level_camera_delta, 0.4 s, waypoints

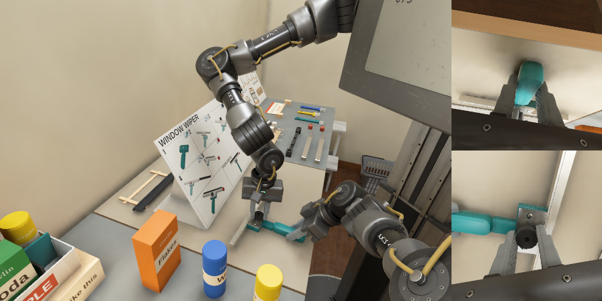R 111 559 573, -1 100 -1, -99 0 10, 27. L 205 576 522, -50 82 27, -48 0 -88, 25. Base. Camera 594, 1 51 86, 100 -2 0

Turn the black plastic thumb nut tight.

R500500501499605498473 L500500500500500500476 B500500500
